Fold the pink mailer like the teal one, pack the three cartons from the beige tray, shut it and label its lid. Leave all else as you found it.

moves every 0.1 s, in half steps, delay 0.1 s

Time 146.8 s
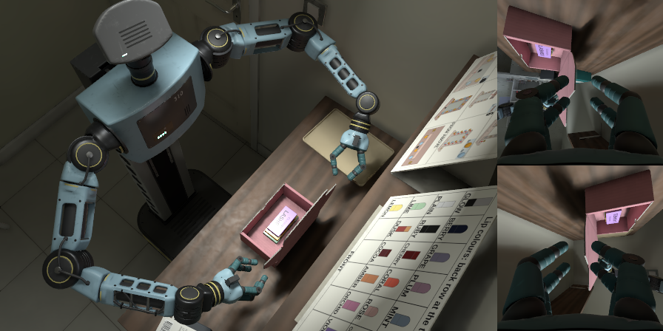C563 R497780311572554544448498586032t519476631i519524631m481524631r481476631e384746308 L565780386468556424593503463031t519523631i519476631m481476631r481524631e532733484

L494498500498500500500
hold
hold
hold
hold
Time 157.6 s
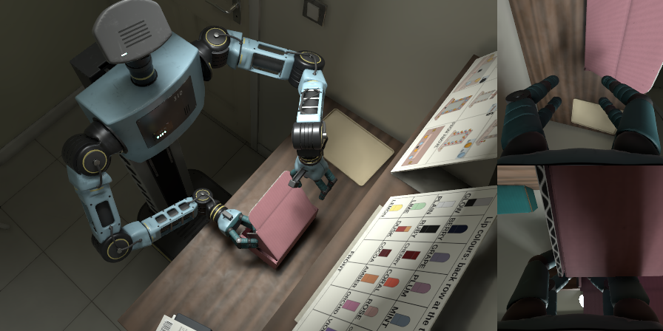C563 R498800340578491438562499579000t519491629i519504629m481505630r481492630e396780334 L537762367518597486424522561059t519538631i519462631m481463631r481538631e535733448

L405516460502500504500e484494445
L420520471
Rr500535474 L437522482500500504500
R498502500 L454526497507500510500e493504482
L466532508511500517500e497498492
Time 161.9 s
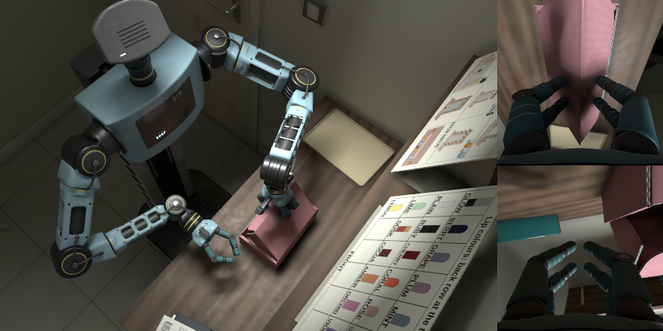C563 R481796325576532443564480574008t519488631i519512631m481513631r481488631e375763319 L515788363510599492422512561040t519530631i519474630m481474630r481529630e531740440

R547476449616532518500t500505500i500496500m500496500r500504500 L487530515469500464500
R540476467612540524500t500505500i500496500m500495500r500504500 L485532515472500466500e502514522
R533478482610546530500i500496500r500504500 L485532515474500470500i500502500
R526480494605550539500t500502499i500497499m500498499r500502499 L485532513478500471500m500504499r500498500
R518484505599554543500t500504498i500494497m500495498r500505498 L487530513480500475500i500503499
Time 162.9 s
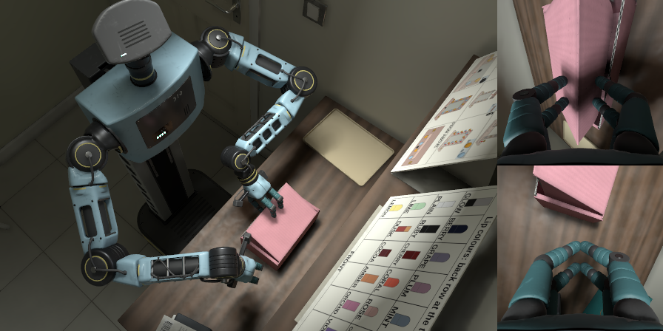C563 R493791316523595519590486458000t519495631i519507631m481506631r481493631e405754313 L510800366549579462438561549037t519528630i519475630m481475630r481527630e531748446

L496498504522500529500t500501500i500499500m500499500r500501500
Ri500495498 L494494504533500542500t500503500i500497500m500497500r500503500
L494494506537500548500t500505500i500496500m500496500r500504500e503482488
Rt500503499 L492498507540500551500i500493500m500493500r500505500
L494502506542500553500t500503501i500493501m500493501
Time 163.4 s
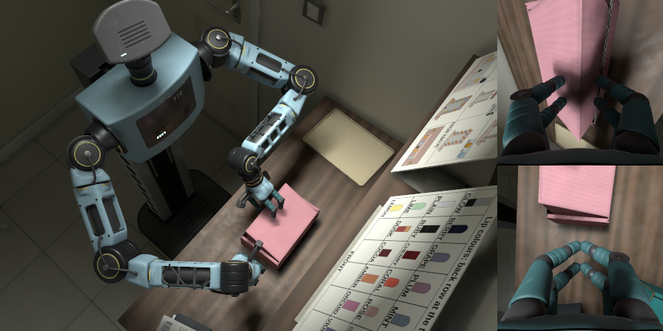C563 R493790318514594532584506446000t519495631i519507631m481506631r481493631e411753314 L509800367532591475428541557045t519531630i519470630m481470630r481530631e531746446

L492508507537500548500t500502501i500494501m500494501r500503501
L494514504529500540500i500495501m500495501
Ri500496498m500496498 L494520504522500529500r500501500
L494524504515500521500m500498500
R498498502r500504498 L496526504i500501500
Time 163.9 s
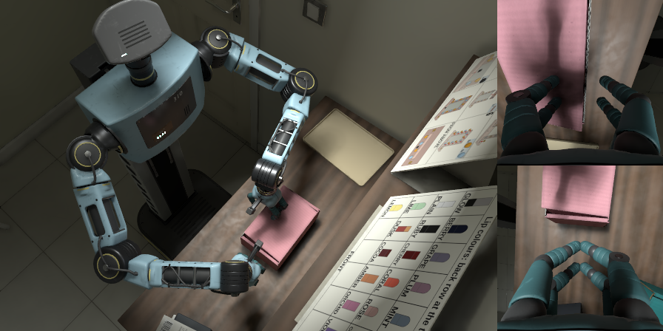C563 R493791318514594532584505446000t519495631i519507631m481506631r481493631e411753314 L507802369500600500421500562057t519535631i519462631m481462631r481535631e530746442

L496526504504500506500i500503500m500501500
Rt500502498 L498520504
Li500504500m500503500
Rt500502499 Li500504500
Lm500504500
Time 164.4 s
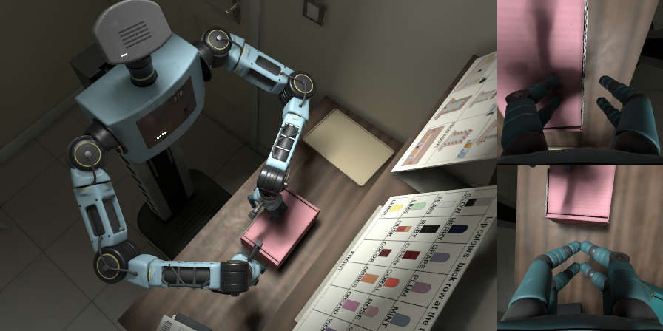C563 R493790318514594532584505446000t519494630i519507631m481506631r481494631e411753314 L506806369496600503421495562056t519535631i519463631m481462631r481535631e529748441

Li500504500
Li500504500m500505500
Li500505500
Rr500503498 Lm500505500
Lm500505500
R482498495496500494500t500501499i500498499m500498499r500502499 L498490502t500495500i500506500m500506500r500495500
R449498481485502485500t500495500i500504500m500504500r500496500e423500481 L500464502i500505500
R407496464472504472500t500487501i500512501m500512501r500489501 L508432503500500502500t500495500i500505500m500505500r500495500
R370496449461504461500t500485501i500514501m500514501r500487501 L525410510496502504500t500495500i500505500m500505500r500495500e519460517
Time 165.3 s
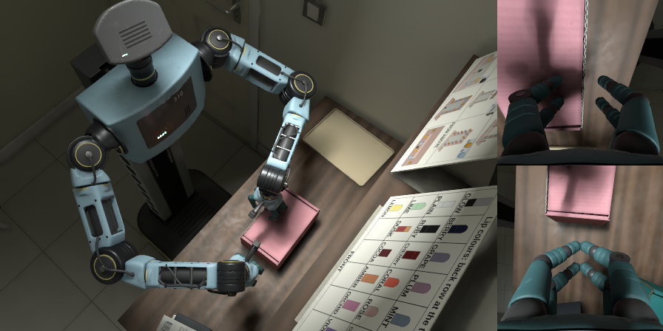C563 R490790316517594529584501446000t519493631i519508631m481507631r481492630e406754313 L507805369496600503422495562047t519531631i519468631m481468631r481532631e529747441

R348494442455504455500i500511500m500511500 L550416523492504507500t500495500i500505500m500505500r500495500
R342494441453504453500t500496500i500505500 L583444540487504513500t500495500i500505500m500505500r500495500
R346494444453502455500m500502500 L606476555483504517500t500495500i500505500m500505500r500495500
R356494446453502457500 L619494562479506519500t500495500i500505500m500505500r500495500
R364496449453500461500e408254566 L619502562479506517500t500495500i500505500m500505500r500495500
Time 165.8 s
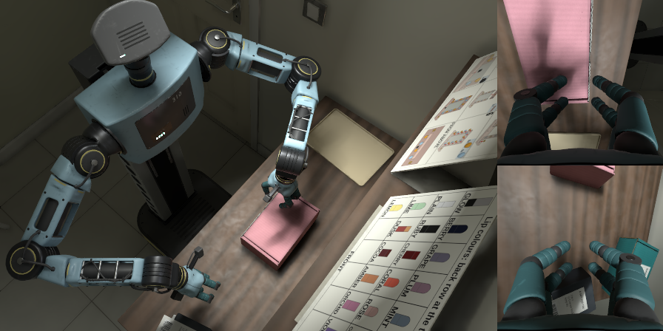C563 R461790303548588499575458449026t519479632i519521631m481521631r481480631e359738313 L518790374489599497423494564033t519524631i519475631m481474631r481525631e534741452

R378502452459502465500e447328568 L606502555481506515500t500495500i500505500m500505500r500495500
R391508457468502468500t500501500i500499500m500499500e447428568 L594502548485504513500t500495500i500505500m500505500r500495500
R401518463474500470500 L581500541487504511500t500495500i500505500m500505500r500495500
R412530468476500474500r500501500 L569498535489502509500t500495500i500505500m500505500r500495500
R418544474476500478500 L558498530488502507500t500495500i500505500m500505500r500495500
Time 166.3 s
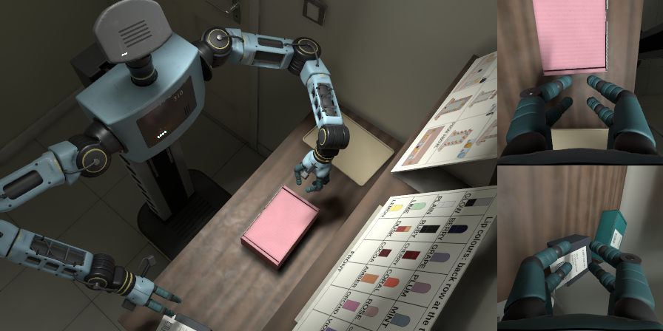C563 R437790292569568475559428464025t519479632i519521631m481520631r481479631e342706328 L540791385477596484427494568018t519516631i519482631m481482631r481518631e535740468

R426552477477502480500 L550500529490502507500t500495500i500505500m500505500r500495500
R430556479479502479500 L535502520t500495500i500505500m500505500r500495500
R438552480481502479500 L521502513t500495500i500505500m500505500r500495500
R457538487487502487500 Lt500495500i500505500m500505500r500495500
R476520494 L500498502500500500500t500496500i500505500m500505500r500495500
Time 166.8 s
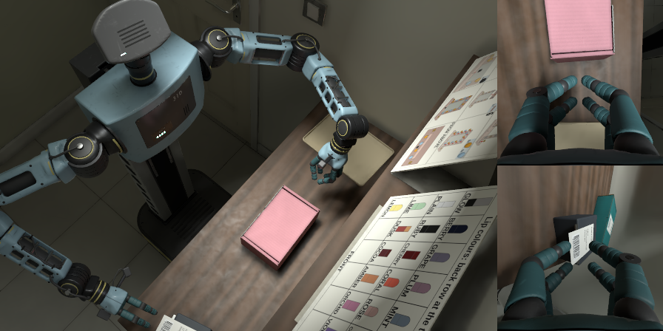C563 R421800285579550464545414478024t519480632i519520631m481520631r481480631e330724341 L550791390472594478428494569003t519508631i519489631m481489631r481511631e534740472

R492508501498500498500 Li500505500m500505500r500495500
R498500502 Lt500497499i500503499m500503499r500497499
Lt500494497i500508496m500507497r500493497
Lt500495498i500506497m500505498r500495498
R500500502 Lm500505498
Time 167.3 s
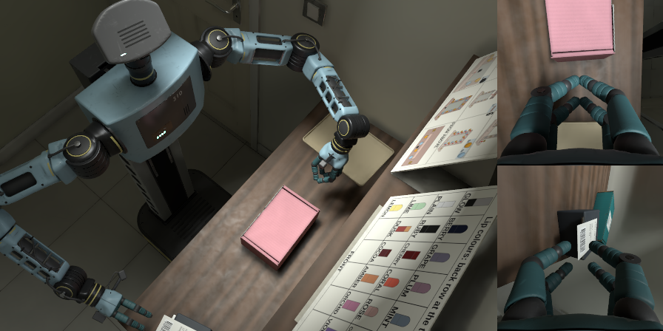C563 R418802284580547463542412480024t519480632i519520631m481520631r481480631e329728343 L550791390472594479428494569000t519505631i519493631m481493631r481506631e534740472

R514508495
R529516486500498500500
R545524477
R550528474500496502500 Lt500497498i500505498
R545524479e533516450
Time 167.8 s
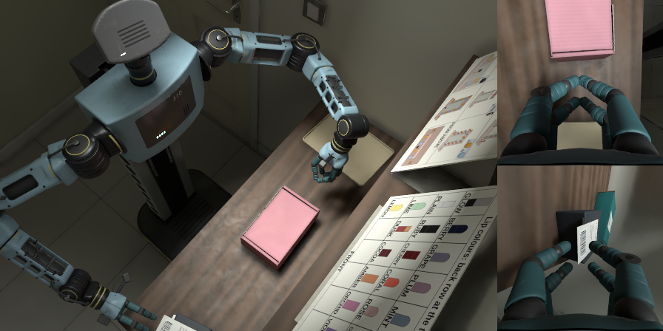C563 R422805282581547464542412480024t519480632i519520631m481520631r481480631e331731340 L550790390472594479428494569000t519505631i519492631m481493631r481506631e534740472

R533518486e534498448
R518510495500500500500e525486460 Lm500504498r500496498
Rt500506500i500495500m500495500r500505500
R500500500i500494500 Lt500497499i500504498
Rt500506500i500494500m500494500r500506500
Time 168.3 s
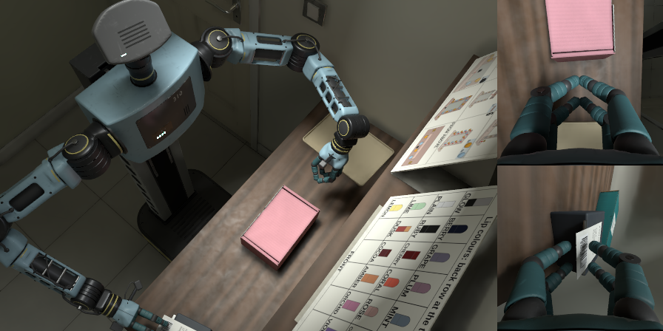C563 R429809279581547465543412481019t519483632i519518631m481518631r481482631e337731331 L550790390472594479428494569000t519505631i519492631m481493631r481506631e534740472

Rt500506500i500494500m500494500r500506500
Rt500506500i500494500m500494500r500506500
Rt500506500i500494500m500494500r500506500
Rt500506500i500494500m500494500r500506500 Lt500498499
Ri500494500m500494500r500506500
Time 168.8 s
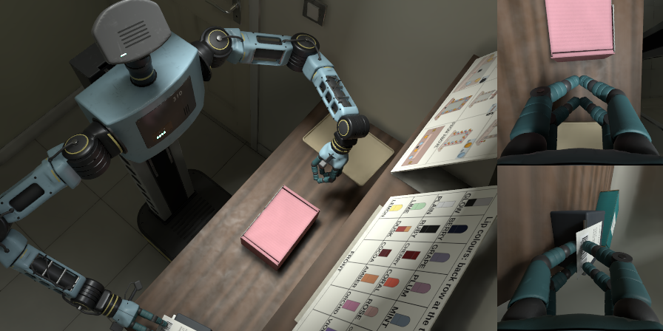C563 R429809279581547465543412481003t519491632i519510631m481510631r481490631e337731331 L550791390472594479428494569000t519505631i519492631m481493631r481506631e534740472

Rt500503498i500496498m500496498r500504498
Rt500507496i500490495m500490495r500509495 Li500504498
Rt500510494i500484491m500484491r500514492
Rt500510495i500484491r500514492 Lr500497498
R498498504r500513493
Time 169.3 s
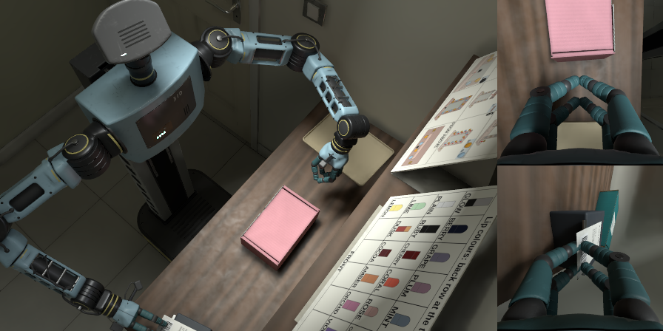C563 R429809279581547464543412481000t519494631i519507631m481507631r481494630e337731331 L550791390472594479428494569000t519505631i519492631m481493631r481506631e534740472

R492484507
R487466511 Lm500503498
R494444522500502500500
R505430538498504498500
R525438540
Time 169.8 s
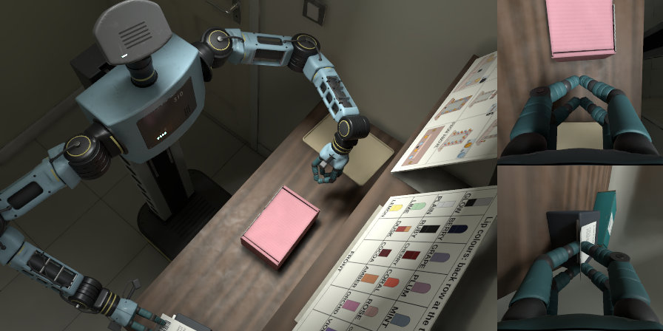C563 R428803281581547464543412481000t519496630i519507630m481507630r481495630e333728336 L550791390472594479428494569000t519505631i519492631m481493630r481506630e534740472

R539458539498504498500
R549474535498504498500
R550480535500504496500
R549482537500504496500e505550516 Li500503499
R547482539500504498500e511504479
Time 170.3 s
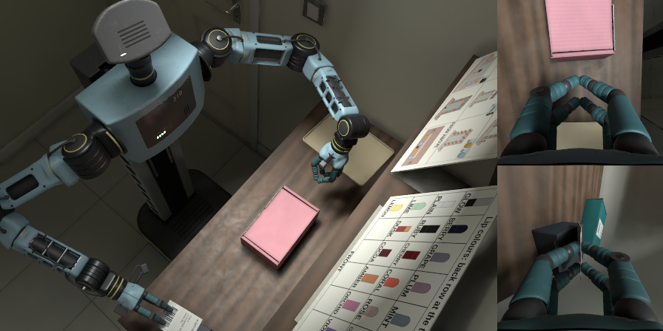C563 R435795287580546461541411480000t519496630i519507630m481507630r481495630e330739344 L550791390472594479428494569000t519505631i519492631m481493630r481506630e534740472

R547480537498504498500e517472451 Lt500498499
R547480535498504496500e520460440 Li500503498
R548478533498504496500e528462436
R553476538498506496500e539462427
R572472555498508496500e571454399
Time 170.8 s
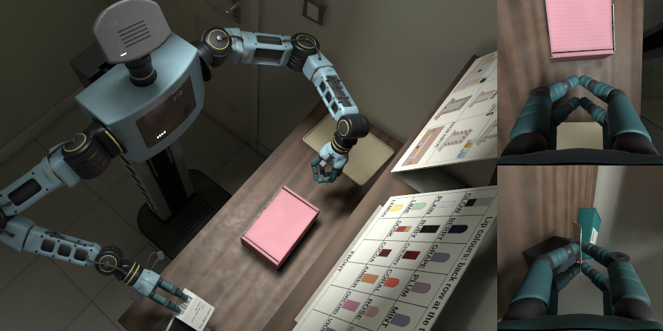C563 R445791295579544458539410480000t519496630i519507630m481507630r481495630e334736337 L550791390472594479428494569000t519505631i519492630m481493630r481506630e534740472

R591468572498508494500e613446370
R604472585498508494500e659448359 Le500498498
R607480593498508494500e682472377 Le500502498
R605490599498508494500e688508407
R601496603498508494500e684542439
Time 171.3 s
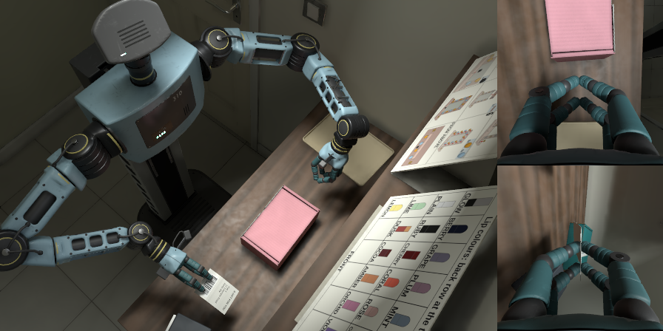C563 R464786309578541452536409480000t519496630i519507630m481507630r481495630e358726312 L550791390472594479428494569000t519505631i519492630m481493630r481506630e534740472

R597498604
R595500604498506496500
R597500602498506496500e679554514
R597502602498506496500t500507497i500484492m500485492r500511495e673552534
R597500600498506496500e658548549
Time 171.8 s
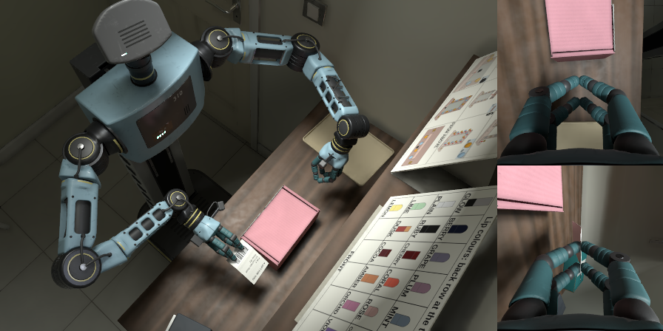C563 R487786332576537447531407479000t519496630i519507630m481507630r481495630e404739307 L550791390472594479428494569000t519505631i519492630m481493630r481506630e534740472

R595500600500506496500e645542564
R595500600500506496500
R593500598500504496500
R580500587498504498500e594530580
R563500568498502498500e571520567
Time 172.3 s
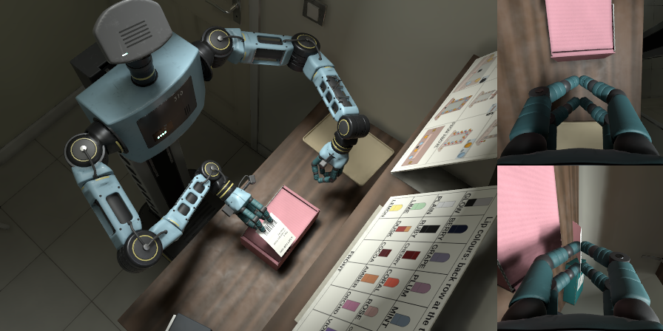C563 R506786351574535443528406478000t519495630i519507630m481506630r481495630e428746319 L550791390472594479428494569000t519505631i519492630m481493630r481506630e534740472

R537500542e541508541 Le502494498
hold
hold
hold
hold
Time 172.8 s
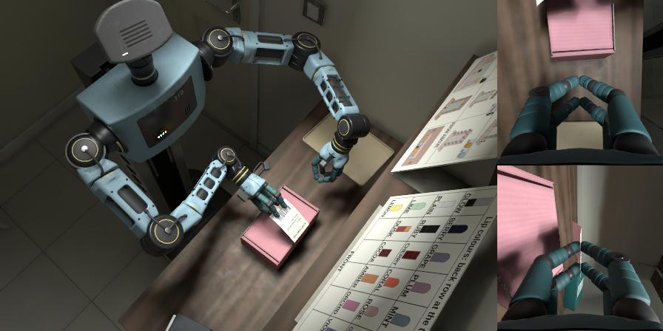C563 R515786360574534442527406479000t519495630i519507630m481506630r481495630e437749328 L550791390472594478428494569000t519505631i519492630m481493630r481506630e534739472

hold
R498502500 L496500496
R494518502 L480502469508498495500t500500499i500502499m500502499r500498499
R488536507 L460504439517498491500t500505500i500497500m500497500r500503500
R483552509502500502500 L441506404527496484500t500510501i500492501m500493501r500508501
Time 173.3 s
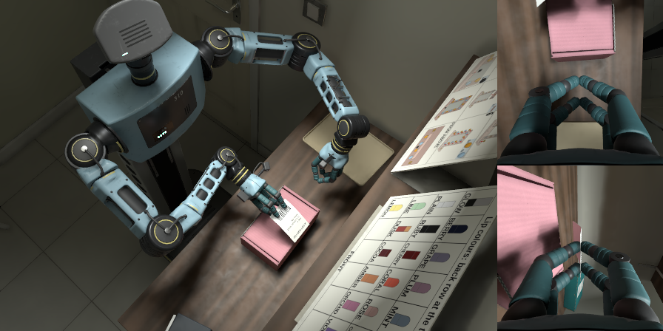C563 R515787360574534442527406479000t519495630i519507630m481506630r481495630e437749328 L550791389472594479428494569000t519505631i519492630m481493630r481506630e534740471

R479558511504500506500 L430510385533494482500t500510501i500492501m500492501r500509501
R479554511511500511500e497520510 L423512375535492480500
R481548513513500517500 L419516375535492480500t500502500i500498500m500497500r500503500
R485534513515500519500 L422526389527494484500
R487524511513500517500 L427538405517496489500
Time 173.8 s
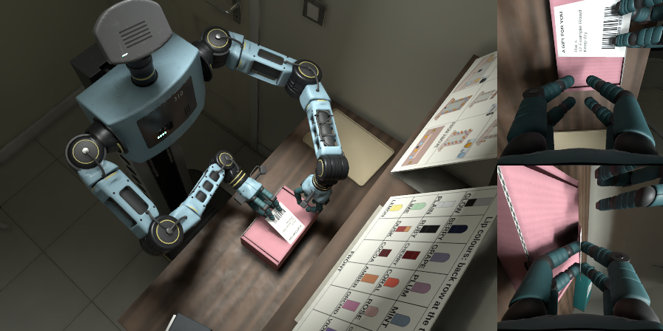C563 R511799362571542444533409474000t519495630i519507630m481506630r481495630e435755330 L535794364485599503423486563016t519516631i519484631m481485631r481515631e529740435

R490512507511500511500 L439546430507498491500t500499500i500501500
L451550451
R498500502 L468546476498500496500t500499500m500501500r500499500e478510473
L483540491496500496500e489512493
L494530500496500496500e496512502
